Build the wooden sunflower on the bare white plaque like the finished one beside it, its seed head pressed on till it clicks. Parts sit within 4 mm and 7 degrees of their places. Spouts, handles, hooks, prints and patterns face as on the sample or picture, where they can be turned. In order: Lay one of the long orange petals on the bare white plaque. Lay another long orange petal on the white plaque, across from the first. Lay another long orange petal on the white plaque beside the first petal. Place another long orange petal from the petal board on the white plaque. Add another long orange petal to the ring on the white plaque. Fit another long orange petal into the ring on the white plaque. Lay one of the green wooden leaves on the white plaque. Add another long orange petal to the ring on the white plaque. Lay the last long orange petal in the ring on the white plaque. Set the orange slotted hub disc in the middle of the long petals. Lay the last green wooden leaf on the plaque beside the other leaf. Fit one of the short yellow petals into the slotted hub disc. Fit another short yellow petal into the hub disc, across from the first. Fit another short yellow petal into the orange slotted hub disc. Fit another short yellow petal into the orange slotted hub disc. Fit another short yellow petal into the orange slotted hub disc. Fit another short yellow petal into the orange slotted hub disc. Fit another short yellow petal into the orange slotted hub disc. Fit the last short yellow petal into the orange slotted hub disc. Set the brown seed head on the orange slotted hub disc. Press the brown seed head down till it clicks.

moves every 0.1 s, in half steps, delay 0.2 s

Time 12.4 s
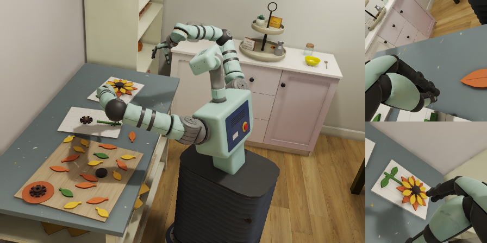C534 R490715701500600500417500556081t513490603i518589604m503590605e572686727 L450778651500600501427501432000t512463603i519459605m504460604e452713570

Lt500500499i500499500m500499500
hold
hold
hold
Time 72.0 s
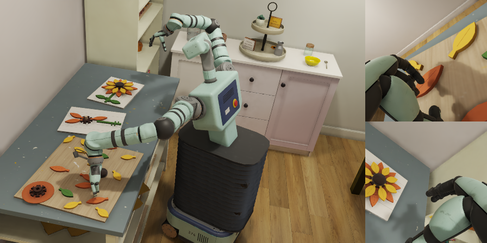C534 R484722757501600500413500550081t513490603i518589604m503590605e562695791 L437789526501600499471501596025t513487591i513435591m505463562e502727565

L507502486
hold
hold
hold
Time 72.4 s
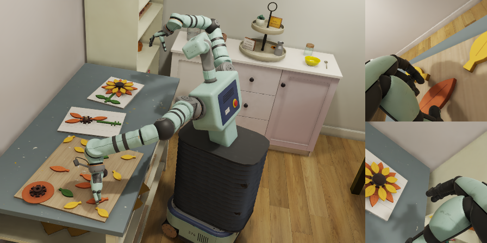C534 R484722758501600500413500550081t513490603i518589604m503590605e562695791 L438791522500600499469501595025t513487591i513435591m505463562e501727565

hold
hold
L501496504
hold
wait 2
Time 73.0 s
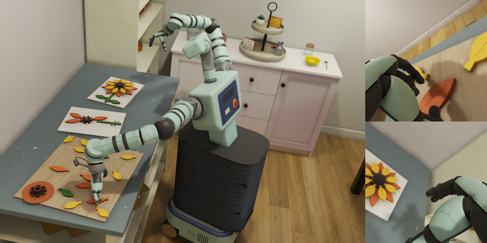C534 R484722758501600500413500550081t513490603i518589604m503590605e562695791 L438791522500600498469502595025t513487591i513435591m505463562e501727565

L501504504
L502514506
L503516503
L503512501
L503506501
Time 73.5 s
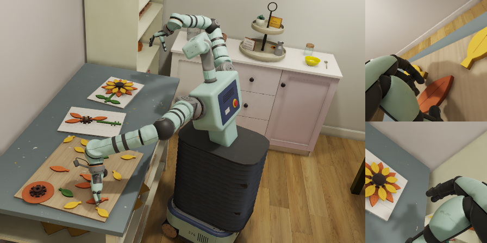C534 R484722758501600500413500550081t513490603i518589604m503590605e562695791 L438794523500600498469502595025t513487591i513435591m505463562e501728565

L503502501
hold
hold
Li500500501
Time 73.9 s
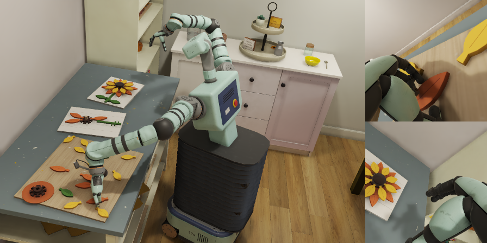C534 R484722758501600500413500550081t513490603i518589604m503590605e562695791 L438795523500600498469502595025t513487591i513434591m505463562e500728565

L503500501503500501500t501495500i501505501
hold
hold
Li500505500
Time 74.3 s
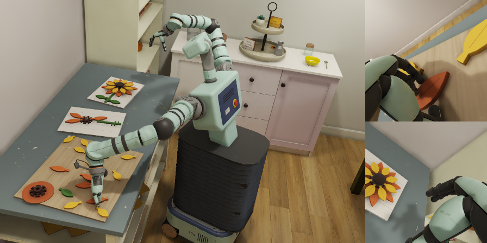C534 R484722758501600500413500550081t513490603i518589604m503590605e562695791 L438794523500600498469502595020t514483591i514438592m505463562e500728565

L502502499502500499500i501505500
Lt499503500i500501500
Lt500500499i500502499m500500499
Lt500498499i500502499m500500497
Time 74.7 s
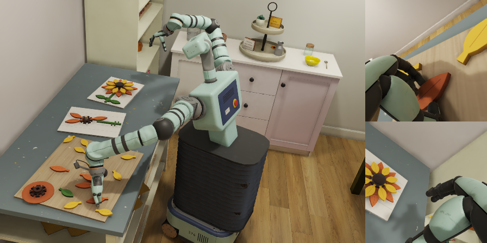C534 R484722758501600500413500550081t513490603i518589604m503590605e562695791 L438795523500600499469501595019t514484590i514441591m505463562e500728565

Lt500496500i500503500
Li500503500m500500497
Li500504500m500500497
hold
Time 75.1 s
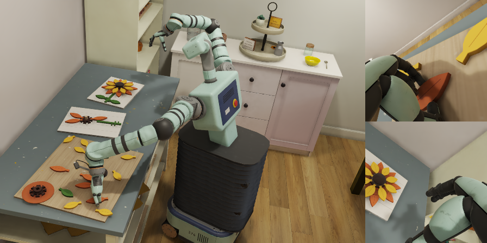C534 R484722758501600500413500550081t513490603i518589604m503590605e562695791 L438795523500600499469501595017t513482590i514441591m505463559e500728565

Lt501497499i501505499m500500497
L503490501
L503472501
L501464508500496500500
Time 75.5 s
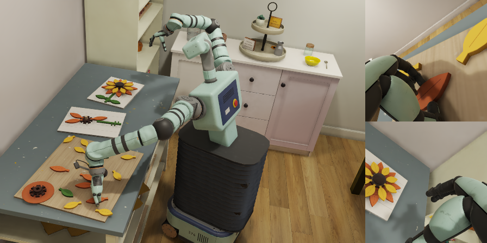C534 R484722758501600500413500550081t513490603i518589604m503590605e562695791 L438794523500600499469501595017t514482590i514441591m505463556e500728565

L498470522500492500500
L491480542500486500500i500504499m500499499
L485488564500478500500t499499500i500503500m500499500
L479492582500470500500m500500501
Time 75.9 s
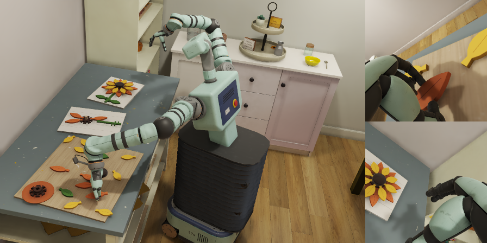C534 R484722758501600500413500550081t513490603i518589604m503590605e562695791 L436789530500600499461501592017t514481590i514441592m505463555e499726566

L475492594500464500500
L475494603500462500500t500499499
L475494605500462500500t500498499i501505498
L475496603502464499500
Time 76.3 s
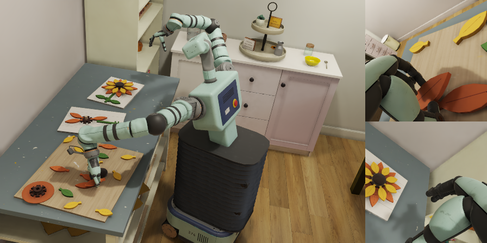C534 R484722758501600500413500550081t513490603i518589604m503590605e562695791 L431788551500600499438501578017t514481591i514441592m505463556e490725571

L475496603502464499500m500500499
L473496604502462499500
L475496603502462499500e437502553
L475496603500462500500m500500499e441500556
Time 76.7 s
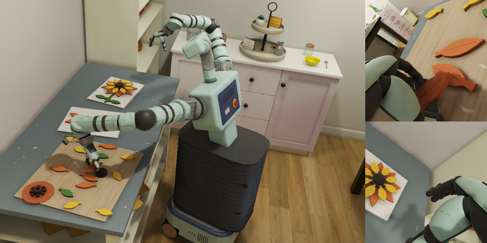C534 R484722758501600500413500550081t513490603i518589604m503590605e562695791 L425788571501600499421501561017t514481591i514441592m505463555e477726579

L475494603500462500500
L476500602502464499500
L474500601503464501500
L474498601501462502500
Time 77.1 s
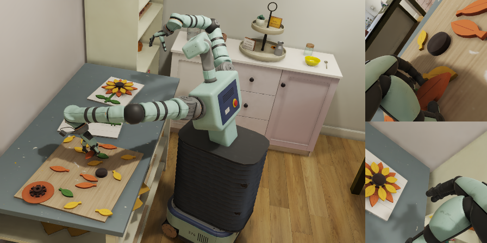C534 R484722758501600500413500550081t513490603i518589604m503590605e562695791 L418788596501600499405501533017t514481591i514441592m505463554e466726590

L475498603500462500500
L476498602500464500500
L476498600501464502500
L476498600503464501500
